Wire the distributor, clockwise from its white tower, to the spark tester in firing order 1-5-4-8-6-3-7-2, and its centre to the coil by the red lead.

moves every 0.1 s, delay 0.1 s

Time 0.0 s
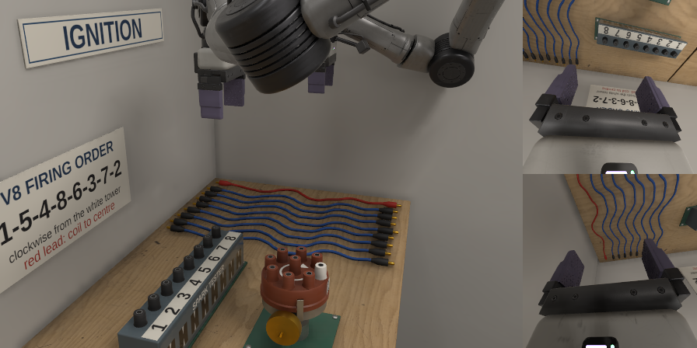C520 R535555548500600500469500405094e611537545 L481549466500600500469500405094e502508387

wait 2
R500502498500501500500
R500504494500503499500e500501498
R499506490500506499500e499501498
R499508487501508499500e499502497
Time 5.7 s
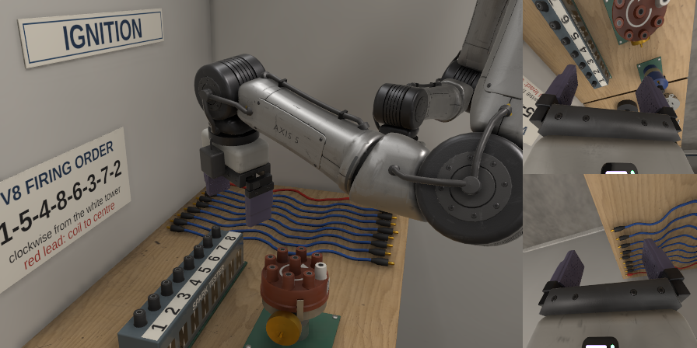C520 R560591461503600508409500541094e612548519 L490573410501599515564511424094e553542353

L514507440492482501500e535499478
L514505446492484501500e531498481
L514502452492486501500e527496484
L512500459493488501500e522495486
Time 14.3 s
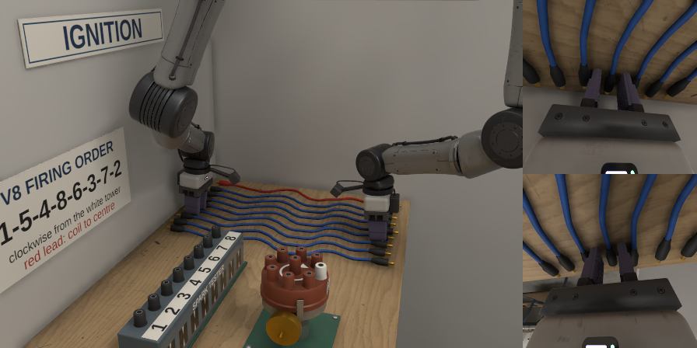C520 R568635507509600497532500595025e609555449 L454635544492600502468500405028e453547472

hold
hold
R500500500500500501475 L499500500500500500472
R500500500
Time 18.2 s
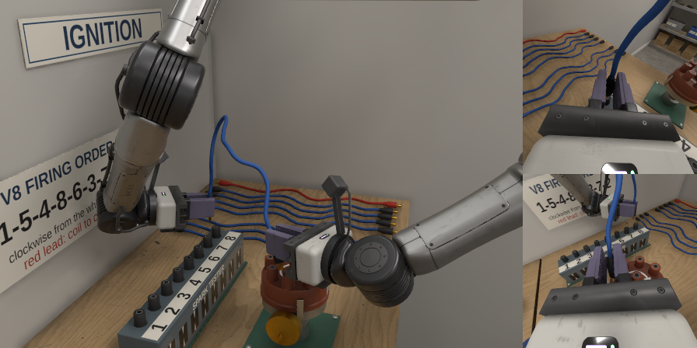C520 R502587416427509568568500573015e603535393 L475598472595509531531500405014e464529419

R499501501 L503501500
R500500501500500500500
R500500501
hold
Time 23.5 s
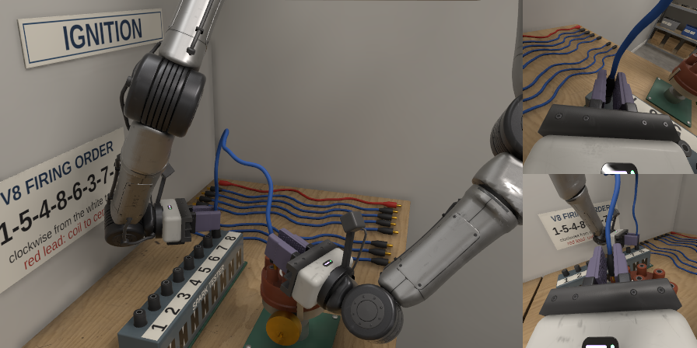C520 R503588416429475566568500573015e590542406 L477605472595509529529500404014e463533425

R498498502
R497498502
R496500502
R497503502
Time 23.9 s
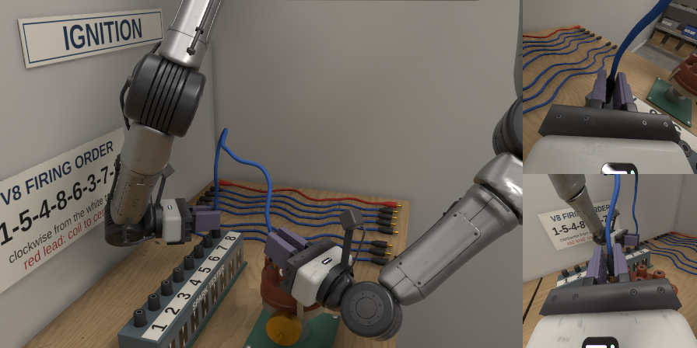C520 R503587416429476566568500573015e591542405 L477605472595509529529500404014e463533425

R499505501
R501504500
R501503500
hold
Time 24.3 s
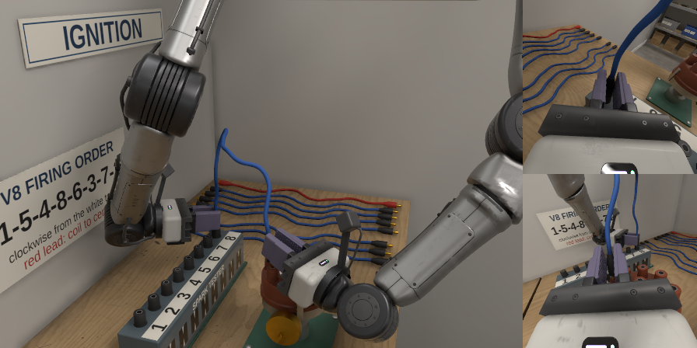C520 R502589417429475566568500573015e589542406 L477605472595509529529500404014e463533425

hold
R501503500498499498500
R501503499496499495500
R502502499494499493500
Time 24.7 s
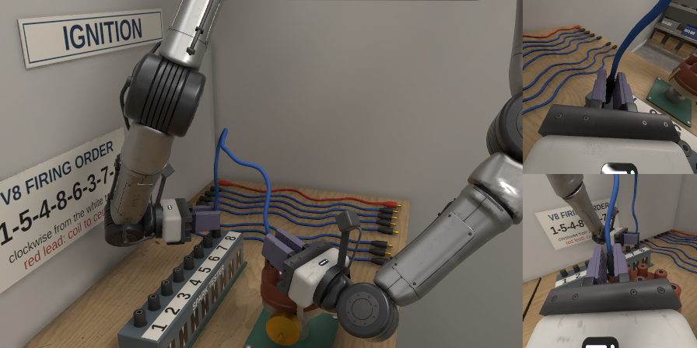C520 R502589417429478567568501573015e589542406 L477605472595509529529500404014e463533425

R503502498492500491500
R504501497492500490500
R504502497492499491500
R503502498493500492500
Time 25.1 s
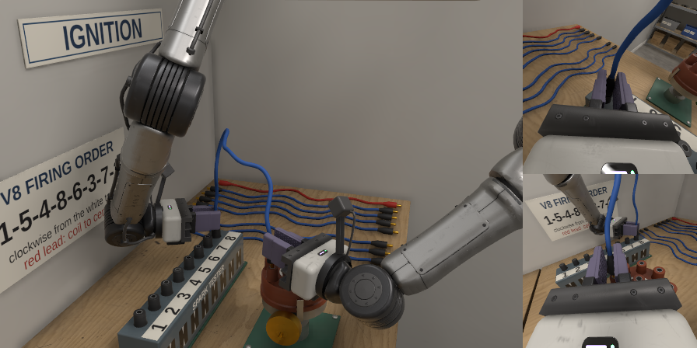C520 R502589417427493568568500573015e596540401 L477605472595508529529500404014e463533425

R502502498494500493500
hold
R503501497
R503501497499500498500
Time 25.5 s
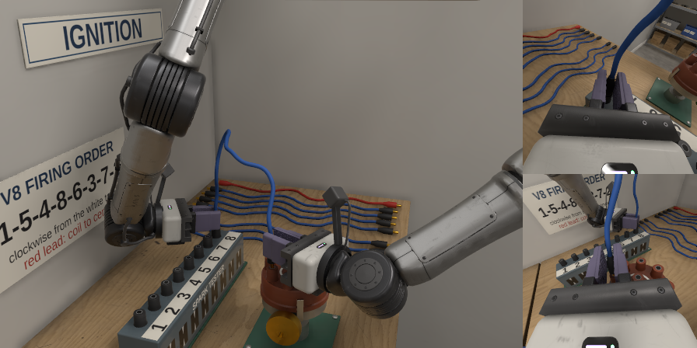C520 R502589417427502568568501573015e599538397 L477605472595508529529500404014e463533425

hold
hold
R502503499
R501505499499500498500
R503508499498500498500
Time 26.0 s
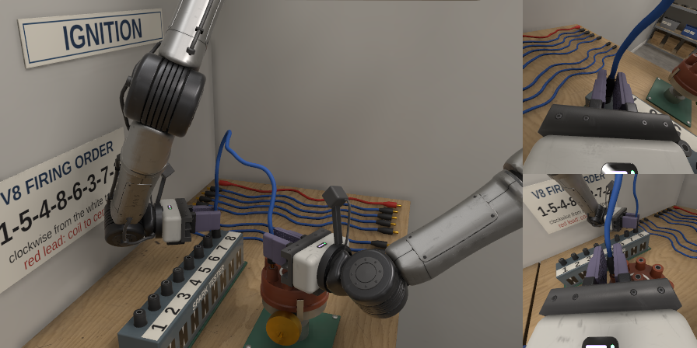C520 R502589417427503568568500573015e599538397 L477605472595509529529500404014e463533425

R504510499497500498500
R506512499497499497500
R507514498497499496500
R507511499498500496500
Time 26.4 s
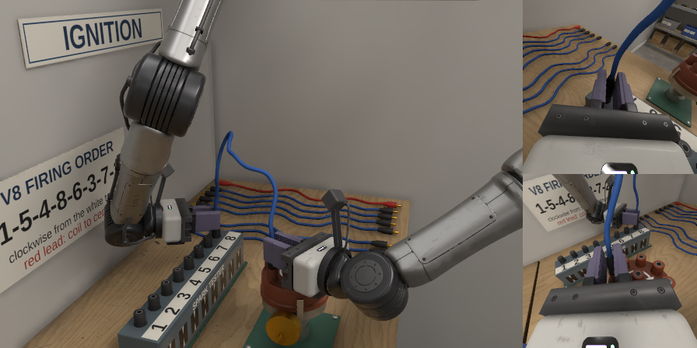C520 R502591417426505568568501574015e599538398 L477605472595508529529500404014e464533425

R506510499
R503506500500500498500
R500501500501501500500
R500500500501501500500
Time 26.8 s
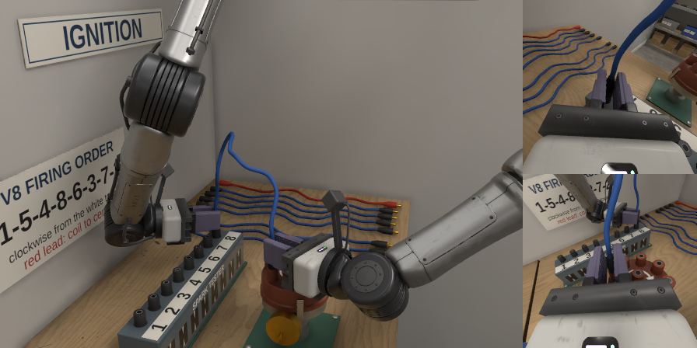C520 R502591417426504567568501574015e599538398 L477605472595508529529500404014e463533425

hold
hold
L500500500500500500500
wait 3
R500500501500500500510 L500500500500500500510
R500500501500500500507 L499501500500500500508
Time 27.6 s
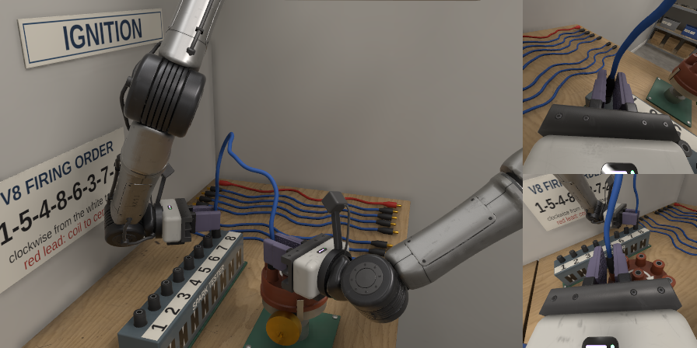C520 R502591417427504568568500573015e598538398 L477605472595508529529500404014e463533425

hold
L499501500499500501500
hold
hold
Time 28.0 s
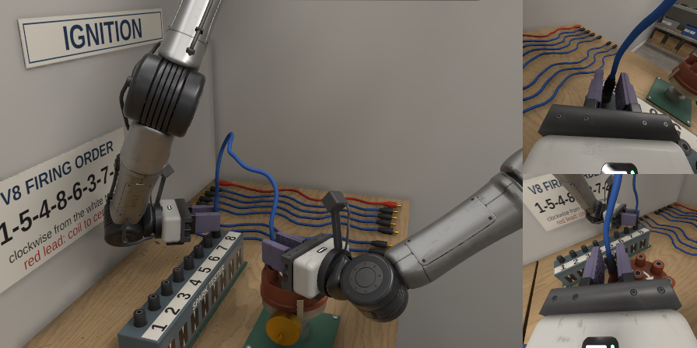C520 R502591417427504568568500573022e598538398 L476605472595509529529500404022e463533425

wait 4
R501499498 L498499499
R505497494498499499500 L494497498500498501500
R511493491496498497500 L488493497500497503500
R520487489495496494500 L482487498498495509500
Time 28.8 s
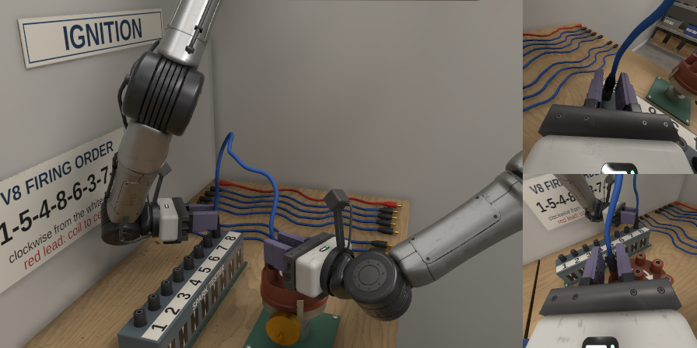C520 R503590416426506567567501574022e600538397 L474604472595510531531500405022e463533425

R528484494493492493500 L480482504496494515500
R536484507490486492500 L484480513494495520500
R543487523490482491500 L490480525493497523500
R545493536491481491500 L496483534494500522500
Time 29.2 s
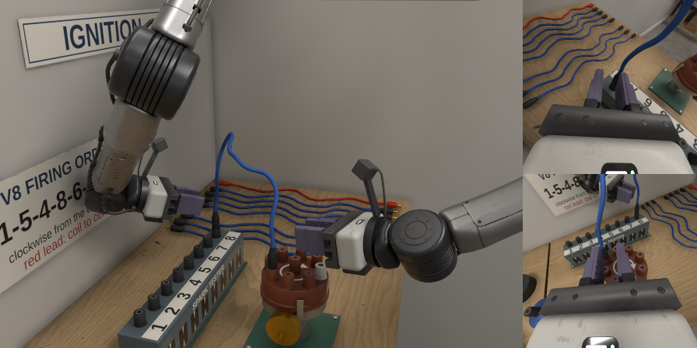C520 R517584416418523553555503583022e620531390 L467597475587536535537502407022e463524415

R541499543492482491500 L500487538495503520500
R537503547492484490500 L502492540495505518500
R536506549492486489500 L503495541496506518500
R534509550493489487500e520506522 L502499541497508518500e482513521
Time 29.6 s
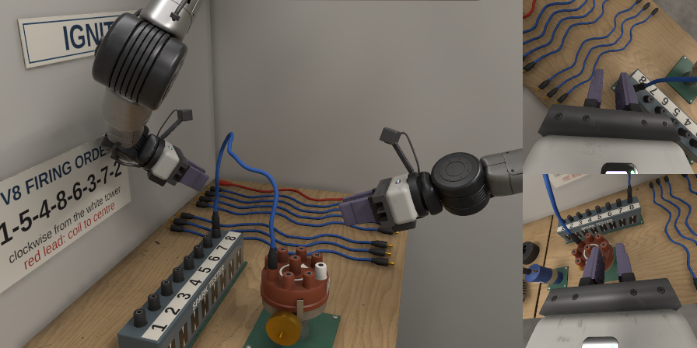C520 R535584435413541527533508594022e643528398 L467592492573563527531505405022e458520413

R532512551494491485508e511510522 L501503541497510518506e480517528
R530514553494493482500e502513521 L499506541497512518500e477518535
R527515555495495480500 L497508541498514519500e477518541
R526517556495497478500 L495511541498515520500e479519545
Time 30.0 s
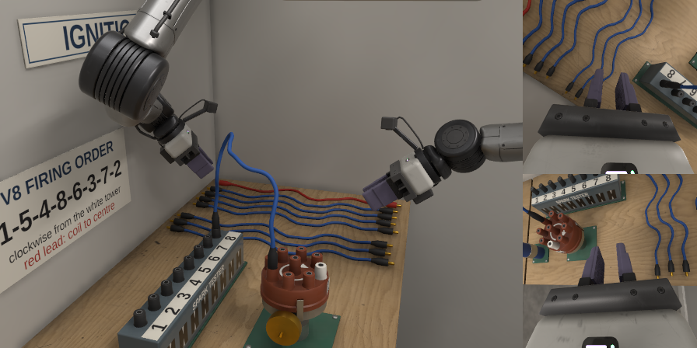C520 R549589457423563511523511597028e648532407 L467593510556581513513507401025e449526425

R525518557495498477500 L494513542499515520500
R524520557496499475500 L493515542499515520500
R523522556497500474500e477526542 L492517541500515520500
R522524556497501473500e476524547 L491520541501514520500
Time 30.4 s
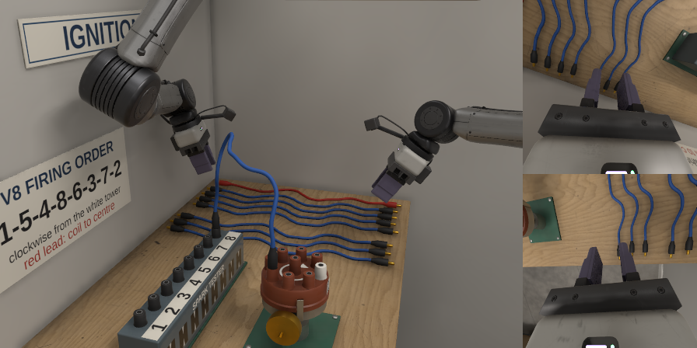C520 R560597482450586505524509597030e641542421 L465599528531595501488505401028e441534446

R522526554496502472500e473522550 L491523541501512519500
R519530551496503472500e470518551 L491525539502509517500
R516532545497503474500 L492527534502507515500
R512532534497502479500 L494529526502505512500
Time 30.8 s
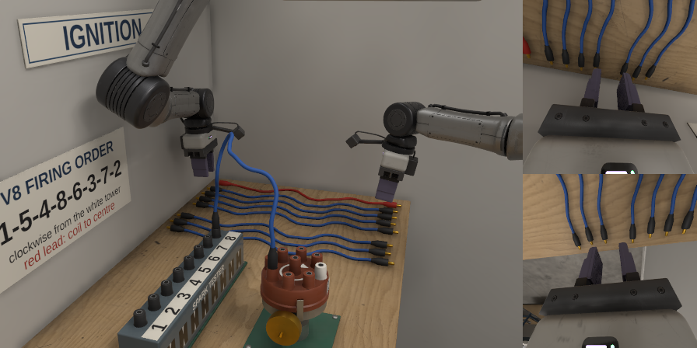C520 R569609506488599500530503595030e630552443 L461610545504600501471502404028e441541466

R509528522497502486500 L496527517502503509500
R505521511499502492500 L499521507501501506500
R502514503500501496500 L500514502
R500506500
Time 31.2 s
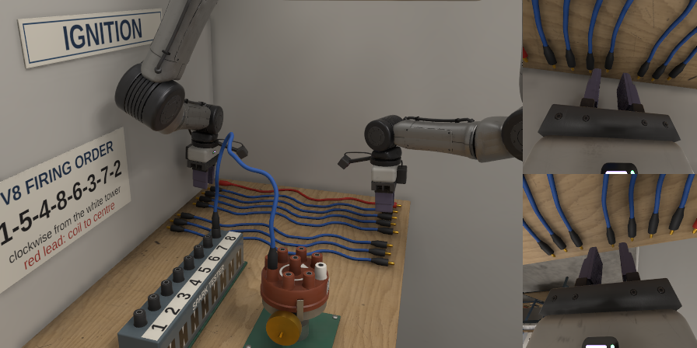C520 R572620514507600497533500594030e620554455 L460620552492600502467500406028e446545476

L500501500
R499500500500500500500
hold
hold
hold
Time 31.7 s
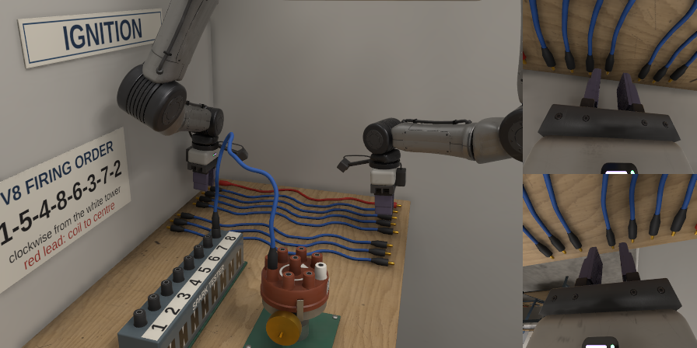C520 R572621514508600497533500594030e619555456 L460621552492600503467500406028e447545477

R500510500 L500511500500499500500
R501522500e497500505 L500522499
R501527500e495500507 L500527499
R501527500e493501506 L500527500
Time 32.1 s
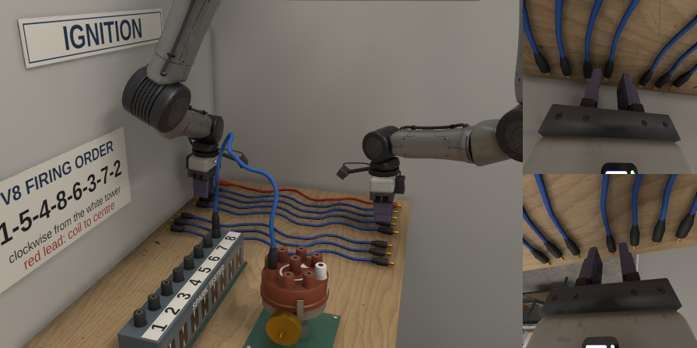C520 R572628514508600497533500594030e619555457 L459628552492600502468500405028e449546478

R500521500e493501505 L500522500
R500514500 L500514500
R500507500 L500507500
hold
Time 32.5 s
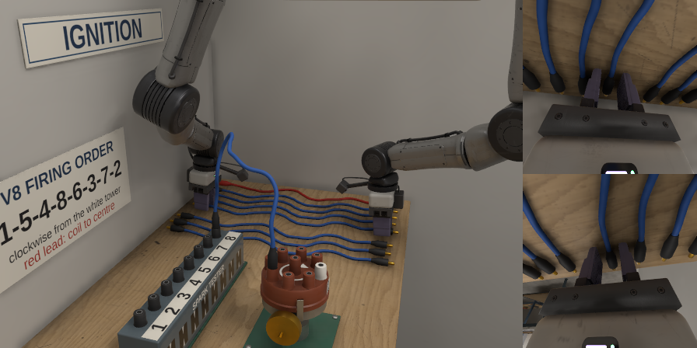C520 R572636514508600497533500594030e616555459 L459636552492600502468500405028e453548481

hold
R500500500500500500470 L500499500500499500472
hold
hold
hold
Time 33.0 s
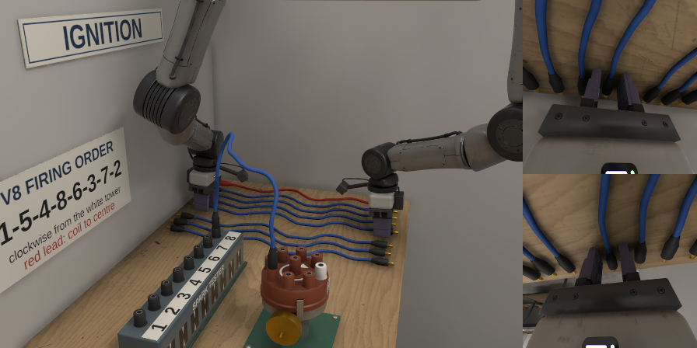C520 R572636514508600497533500594026e615555459 L459636552492600502469500405028e453548481

hold
hold
hold
hold
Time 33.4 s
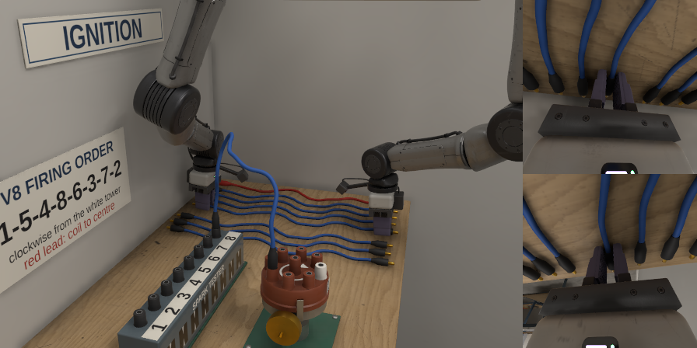C520 R572636514508600497533500594015e615555459 L459636552492600502469500405014e453548481

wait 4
R499493500500500501500 L501494500
R498485499501499503500 L502485498499500498500
R497474497502498505500 L504473495498499494500
R495463493502497508500e520498484 L507462491497497491500
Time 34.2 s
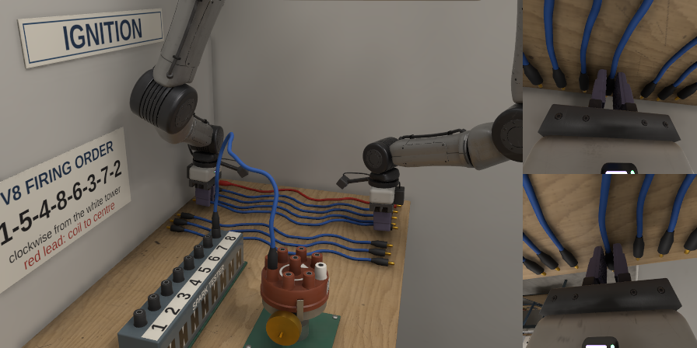C520 R572631514505600498532500595015e617555457 L460631551494600501469500405014e452547480

R491452487503495512500e526495480 L511451484496495487500
R488445482504493516500e529493476 L515444478495493484500
R484443475503491519500e528492474 L516443471495492481500
R481443470503489521500e527491475 L516444467495491479500
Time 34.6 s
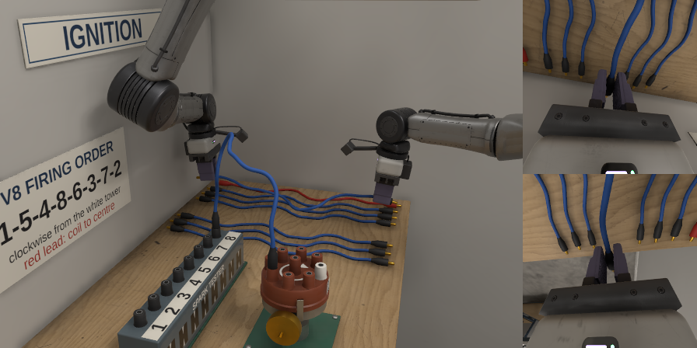C520 R567610508485599503524501597015e627553449 L465609543515599496477500403014e445543469

R477446465503487521500e524490477 L514448462495490478500
R474450461502485522500 L513453458496489478500
R469455456501483522500 L510462452498489479500
R466461452499482521500 L506471449499489481500
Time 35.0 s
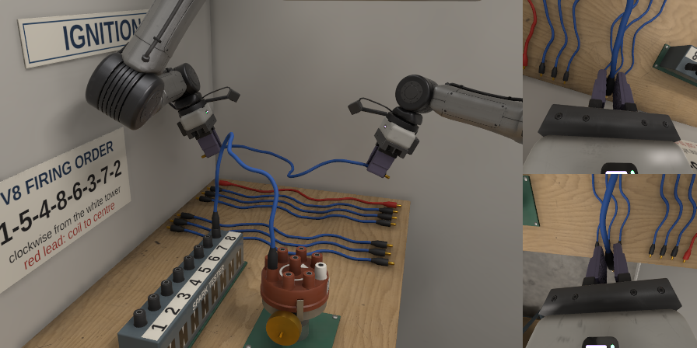C520 R557587493455589501503501600015e638549438 L471587526545589496492499400014e442537451

R461469449497481519500e500497489 L501481446500489483500
R459475448497481518500e494501493 L497489444502489484500
R457481447496480517500e488504495 L494496442503488484500
R457486446494479516500e482506498 L491503440503488485500
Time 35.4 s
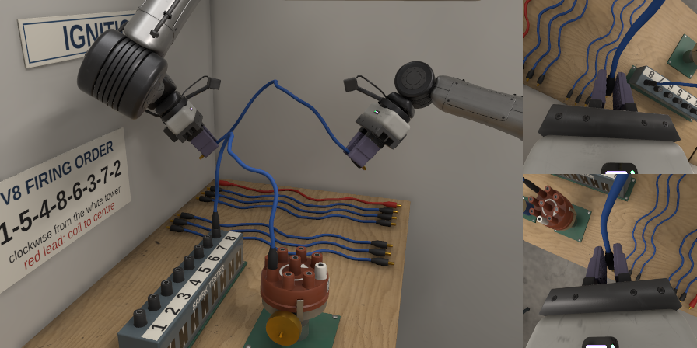C520 R540574470435573482475501597015e638547433 L471580503566575506508501400014e449526425

R456491447493478516500e477507502 L488508441504489486500e540479462
R457496449492478516500 L487512441504490485500e551496475
R459503451491479516500 L488517441504490483500e541501486
R461509454489479517500 L489520443505490481500e520501495
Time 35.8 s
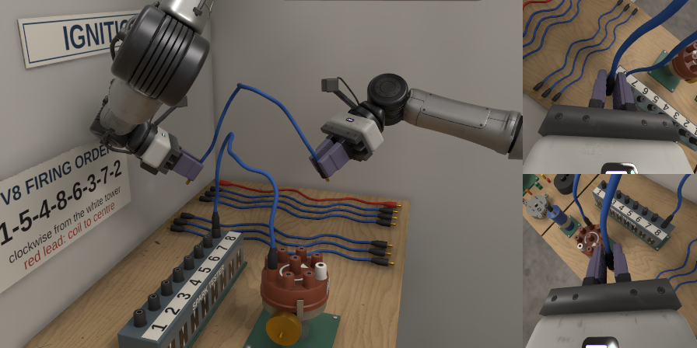C520 R521571447430553453445501583015e629551433 L466584477579557522525503403014e466517408

R464519459486481518500 L490522448506491479500
R470528466483484517500 L495524455507492476500e489513513
R477531472484488515500 L505523468506497477500e484518520
R481529477487492511500 L514520481505505481500
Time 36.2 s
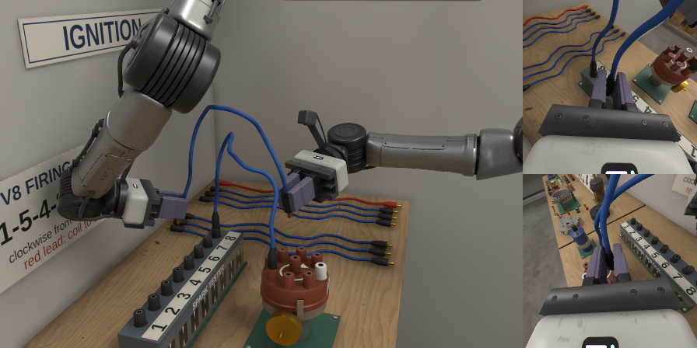C520 R507580430436522426425500566015e614554437 L463593455589525538539501408014e470520409

R486521482492496506500 L518514493504509487500
R490512488 L517508500502508494500e493508510
R495505493500500501500 L511504501500506498500
R498502497500500500500
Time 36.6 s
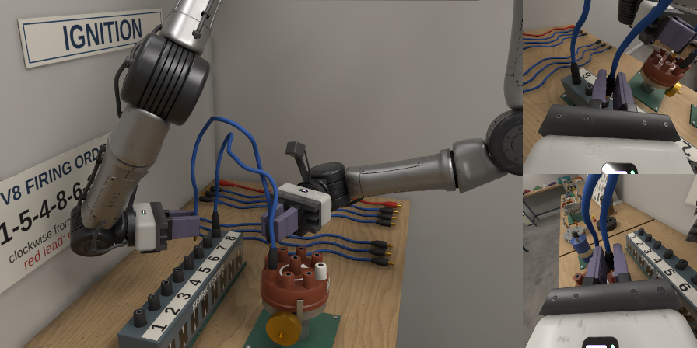C520 R501587423439509422421500562015e603554437 L470598452595509530530500405014e466526416

hold
hold
hold
R501504501 L501503501
R501507501 L501507502
